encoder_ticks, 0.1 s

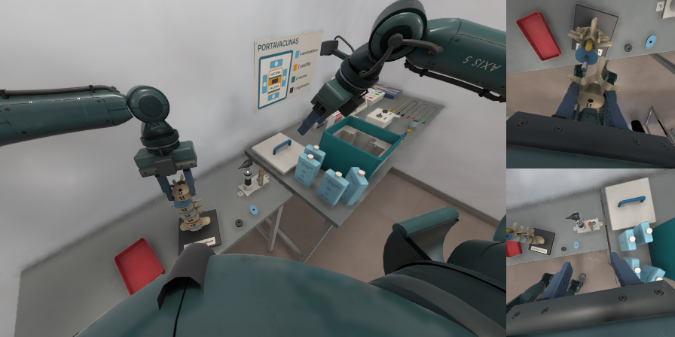R joints 122 74 -102 122 -82 79 23, 425 -274 418, 37 18 -91, 44 -90 0, 66. L joints 102 26 -102 99 113 -87 -110, 394 75 304, -26 0 -97, 1 -100 0, 41. Torso joints 477. Base. Camera 106 -23 646, 67 -20 -72, -29 -96 0
3435,2887,887,3437,1117,2944,2313,66,3203,2348,887,3174,3338,1058,795,41,477,0,0,2048

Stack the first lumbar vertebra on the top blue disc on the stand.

3435,2886,886,3437,1117,2943,2314,66,3199,2353,887,3157,3334,1050,770,37,477,0,0,2048
